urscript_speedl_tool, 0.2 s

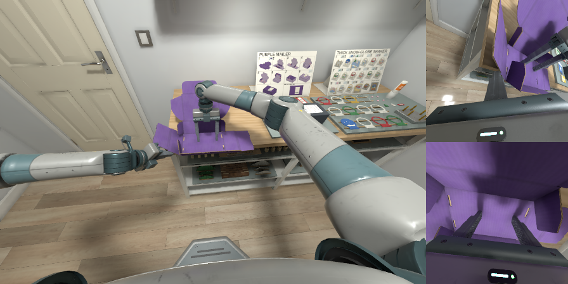R -29 572 527, 2 97 -24, 100 0 10, 88. L -211 561 416, 36 68 63, 72 -64 27, 0. Base. Head -6 49. Camera 1389, 0 75 66, 100 0 0

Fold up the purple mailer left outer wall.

speedl(in_tool([0.000, 0.000, 0.000, 0.00, 0.00, 0.00]), a=5) # right
rq_move(79) # right
speedl(in_tool([-0.006, 0.084, -0.011, 0.00, 0.00, 0.00]), a=5) # left
rq_move(255) # left
set_base([0.000, 0.000, 0.00])
set_head([0.00, 0.00])
